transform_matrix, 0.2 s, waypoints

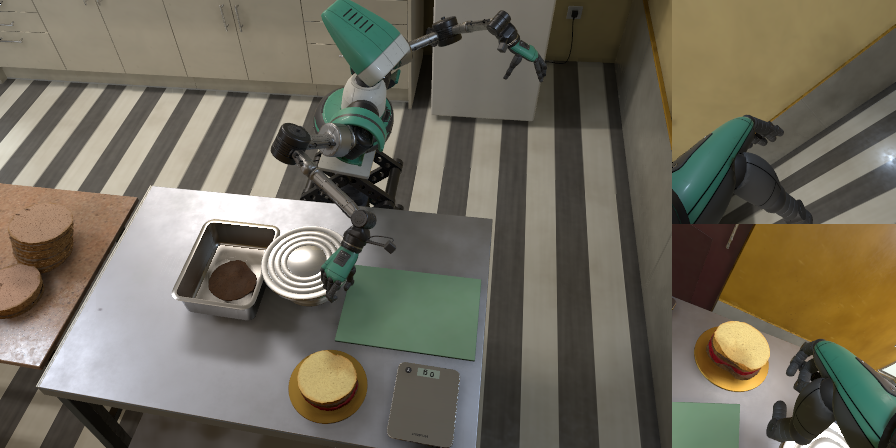R 116 -773 182, -11 -20 -97, -41 -88 23, 21, tips 16 22 107, 17 72 107, 6 43 74, -10 40 66, -21 39 60. L 572 168 248, 0 0 -100, -100 0 0, 96, tips 15 12 123, 21 -106 124, 4 -106 125, -13 -107 122, -28 -104 102. Base. Camera 437 -1683 1566, -21 63 -75, 97 21 -9
right matrix: 0.904 -0.414 -0.109 0.116 -0.428 -0.881 -0.202 -0.773 -0.013 0.230 -0.973 0.182; gripper: 0.021; thumb: 0.016 0.022 0.107; index: 0.017 0.072 0.107; middle: 0.006 0.043 0.074; ring: -0.010 0.040 0.066; little: -0.021 0.039 0.060
left matrix: 0.001 -1.000 -0.001 0.572 -1.000 -0.001 0.000 0.168 0.000 0.001 -1.000 0.248; gripper: 0.096; thumb: 0.015 0.012 0.123; index: 0.021 -0.106 0.124; middle: 0.004 -0.106 0.125; ring: -0.013 -0.107 0.122; little: -0.028 -0.104 0.102
base: 0.000 0.000 0.000

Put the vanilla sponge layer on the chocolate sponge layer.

done
